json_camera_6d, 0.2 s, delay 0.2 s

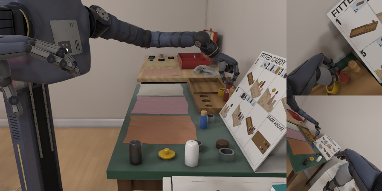R -179 -12 461, 46 75 48, 74 -62 26, 96, tips 15 -12 123, 21 106 124, 4 106 125, -13 107 122, -28 104 102. L 381 -65 1130, 14 95 28, -99 11 11, 8, tips 15 -34 124, 23 -57 125, 6 -58 126, -10 -43 57, -21 -42 52. Base. Camera 1150, -3 -96 -29
{"right": {"position": [-0.179, -0.012, 0.461], "rotation": [-0.494, -0.240, 0.836, 0.740, -0.621, 0.259], "gripper": 0.096, "thumb": [0.015, -0.012, 0.123], "index": [0.021, 0.106, 0.124], "middle": [0.004, 0.106, 0.125], "ring": [-0.013, 0.107, 0.122], "little": [-0.028, 0.104, 0.102]}, "left": {"position": [0.381, -0.065, 1.130], "rotation": [-0.068, 0.295, -0.953, -0.988, 0.112, 0.105], "gripper": 0.008, "thumb": [0.015, -0.034, 0.124], "index": [0.023, -0.057, 0.125], "middle": [0.006, -0.058, 0.126], "ring": [-0.010, -0.043, 0.057], "little": [-0.021, -0.042, 0.052]}, "base": [0.000, 0.000, 0.000]}

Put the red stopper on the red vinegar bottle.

{"right": {"position": [-0.179, -0.012, 0.461], "rotation": [-0.494, -0.240, 0.836, 0.740, -0.621, 0.259], "gripper": 0.096, "thumb": [0.015, -0.012, 0.123], "index": [0.021, 0.106, 0.124], "middle": [0.004, 0.106, 0.125], "ring": [-0.013, 0.107, 0.122], "little": [-0.028, 0.104, 0.102]}, "left": {"position": [0.381, -0.065, 1.130], "rotation": [-0.068, 0.294, -0.953, -0.988, 0.112, 0.105], "gripper": 0.017, "thumb": [0.015, -0.029, 0.125], "index": [0.024, -0.063, 0.125], "middle": [0.006, -0.064, 0.126], "ring": [-0.010, -0.043, 0.057], "little": [-0.021, -0.042, 0.052]}, "base": [0.000, 0.000, 0.000]}
